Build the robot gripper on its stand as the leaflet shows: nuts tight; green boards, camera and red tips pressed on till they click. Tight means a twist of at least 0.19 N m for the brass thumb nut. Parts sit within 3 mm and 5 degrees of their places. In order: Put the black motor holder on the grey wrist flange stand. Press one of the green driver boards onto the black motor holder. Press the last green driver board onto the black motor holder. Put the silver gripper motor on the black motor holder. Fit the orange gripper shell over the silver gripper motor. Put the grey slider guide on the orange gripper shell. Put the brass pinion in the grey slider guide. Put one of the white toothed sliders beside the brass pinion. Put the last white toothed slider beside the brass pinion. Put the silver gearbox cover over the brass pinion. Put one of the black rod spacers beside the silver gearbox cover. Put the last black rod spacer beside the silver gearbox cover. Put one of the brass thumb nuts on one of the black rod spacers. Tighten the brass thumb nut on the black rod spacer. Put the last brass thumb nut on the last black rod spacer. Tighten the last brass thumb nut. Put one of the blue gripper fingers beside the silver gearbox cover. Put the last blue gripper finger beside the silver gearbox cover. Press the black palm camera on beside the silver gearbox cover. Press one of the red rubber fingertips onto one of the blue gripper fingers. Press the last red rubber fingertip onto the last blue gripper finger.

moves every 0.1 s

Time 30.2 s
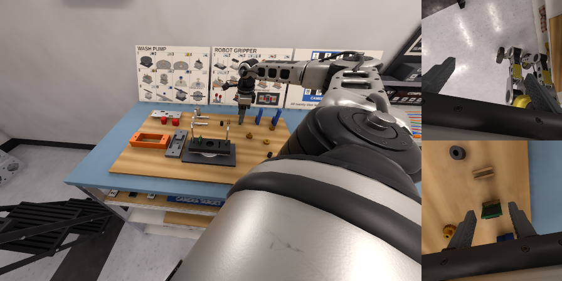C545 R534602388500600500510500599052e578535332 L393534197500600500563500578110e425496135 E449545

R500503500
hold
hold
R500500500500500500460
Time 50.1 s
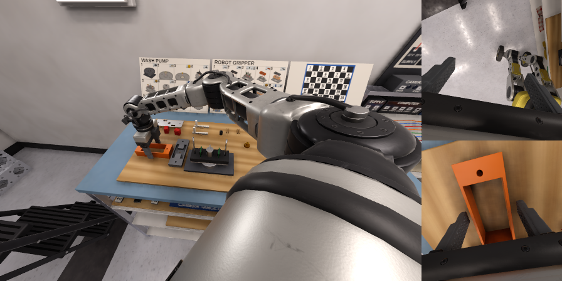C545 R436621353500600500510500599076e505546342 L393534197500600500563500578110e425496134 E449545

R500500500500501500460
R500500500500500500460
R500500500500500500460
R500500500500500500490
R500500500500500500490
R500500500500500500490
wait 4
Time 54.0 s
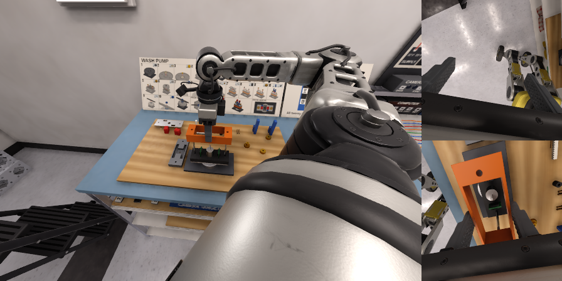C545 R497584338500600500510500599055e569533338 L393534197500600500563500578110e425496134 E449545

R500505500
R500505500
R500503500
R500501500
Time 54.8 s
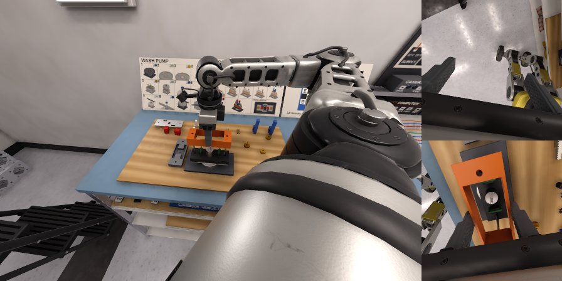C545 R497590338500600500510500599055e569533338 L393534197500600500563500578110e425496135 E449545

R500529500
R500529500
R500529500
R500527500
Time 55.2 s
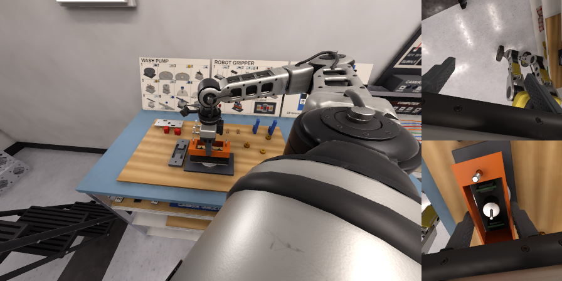C545 R497603339500600500510500599055e569535338 L393534197500600500563500578110e425496134 E449545

R500518500
R500508500
R500503500
hold
R500500500
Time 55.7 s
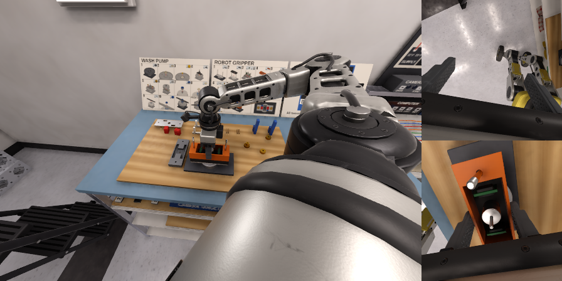C545 R497607339500600500510500599055e568536339 L393534197500600500563500578110e425496135 E449545

hold
R500500500500500500510
hold
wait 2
R500499500
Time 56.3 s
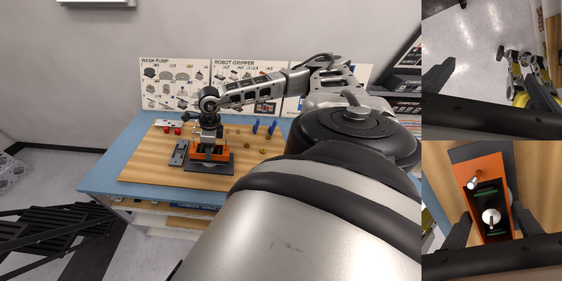C545 R497607339500600500510500599065e568536339 L393534197500600500563500578110e425496134 E449545

R500491500
R499480501500502500511
R492466505500512500500
R483457510500524500500e487491507 Le500500500
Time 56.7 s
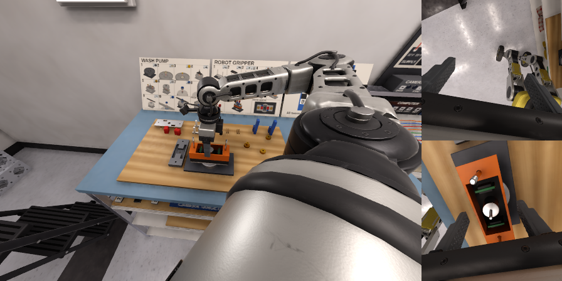C545 R496598340500600500518500598076e568535339 L393534197500600500563500578110e425496135 E449545

R476460515500532500500
R472472518500537500500
R471495518500540500500
R471516519500541500500
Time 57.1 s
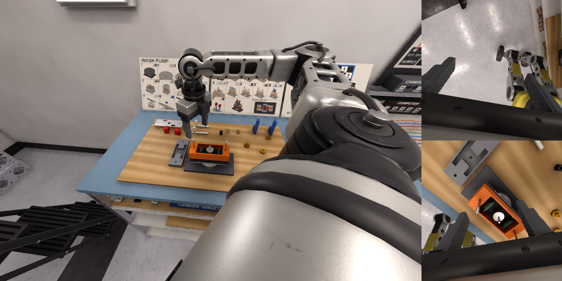C545 R484587347500600500566500575076e557532344 L393534197500600500563500578110e425496135 E449545

R471534519500540500500
R471543518500540500500e468509508
R472547518501540500500e467512506
R473546517501538500500e466514504
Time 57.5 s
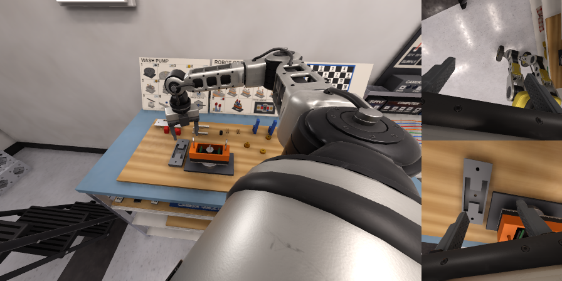C545 R472603355501600500597499523076e542536347 L393534197500600500563500578110e425496135 E449545

R478537514501530500500
R485525510501521501500
R493513505501511501500
hold
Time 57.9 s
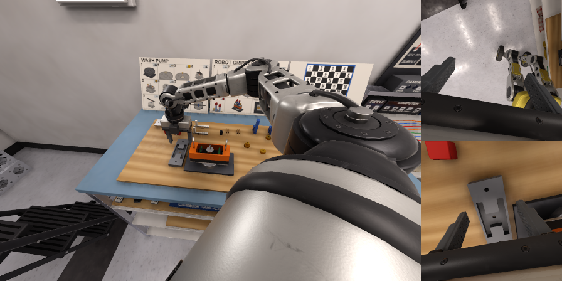C545 R465615359500600500599500489076e533541348 L393534197500600500563500578110e425495134 E449545

hold
hold
R499508500
R499516499
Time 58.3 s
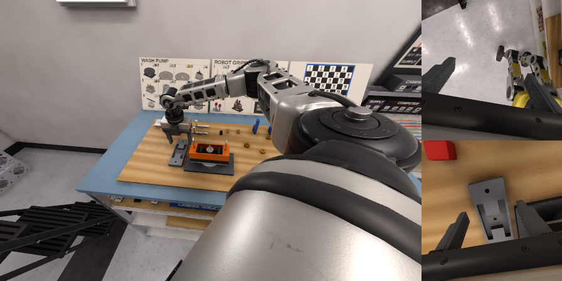C545 R464618359500600501599500489076e533541348 L393534197500600500563500578110e425496135 E449545

R499516499499500500500
R500512500
R500509500
R500506500
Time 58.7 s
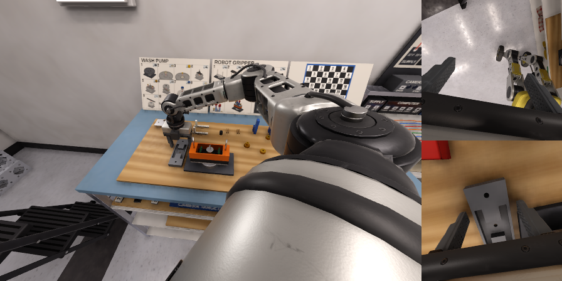C545 R464623359500600500599500489076e531544347 L393534197500600500563500578110e425496135 E449545

R500503500
hold
hold
R500500500500500500460
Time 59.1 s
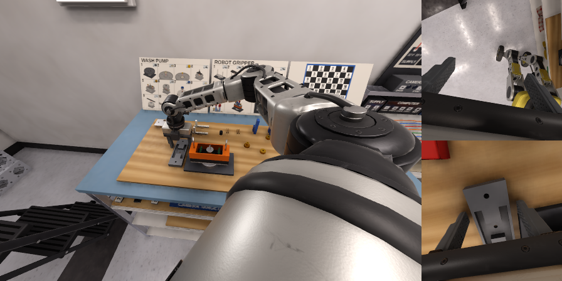C545 R464623359500600500599500489076e531544347 L393534197500600500563500578110e425496135 E449545

R500500500500500500460
R500500500500500500460
R500500500500500500490
R500500500500500500490
R500500500500500500490
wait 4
R500491500
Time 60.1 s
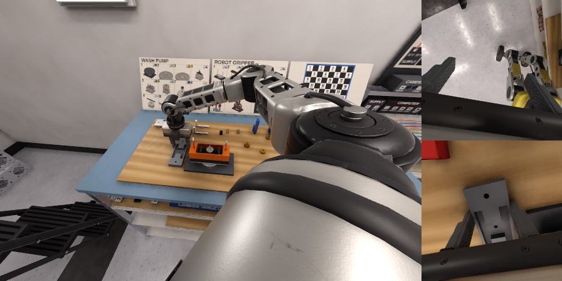C545 R464623359500600500599500489055e531544347 L393534197500600500563500578110e425495134 E449545

R500480499500499500500
R501464495500494500500
R503451489500488500500
R505445485500483500500
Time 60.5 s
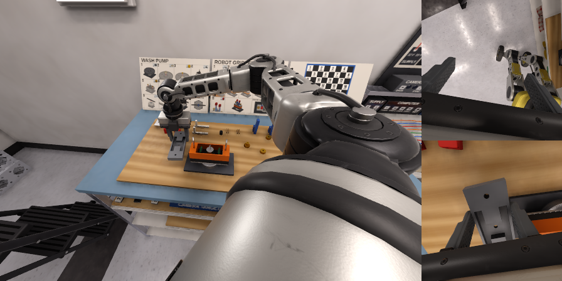C545 R465606356500600501600500502055e535539348 L393534197500600500563500578110e425495135 E449545

R507446482500479500500
R508449478499474500500e512480499 Le500500500
R509454474499470499500
R510471469500465499500
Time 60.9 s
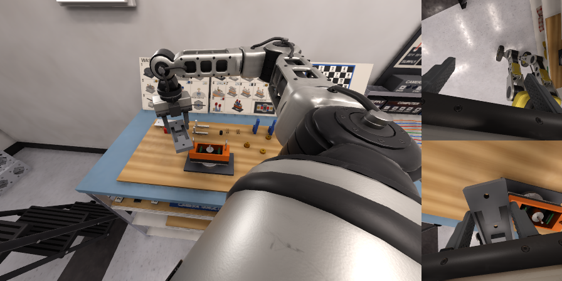C545 R469585346500600501591500542055e541531348 L393534197500600500563500578110e425495135 E449545

R511489466500461500500
R512498466499460500500
R512500465499460499500
R511500465500460499500
